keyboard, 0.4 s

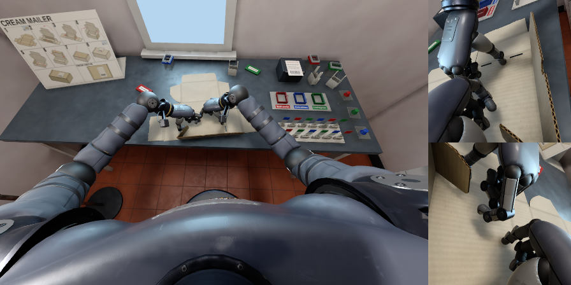R -15 611 418, -1 100 1, -91 -1 40, 68, tips 15 -11 122, 15 101 125, 6 44 75, -10 40 67, -21 39 60. L -108 596 364, 12 99 -12, -88 5 -47, 27, tips 16 -17 106, 16 -76 107, 6 -43 74, -10 -40 66, -21 -39 60. Base. Camera 1385, 0 90 43, 100 0 0

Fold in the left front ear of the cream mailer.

R> x15 L> d23 f8 s27 k3 e8 l1 x1
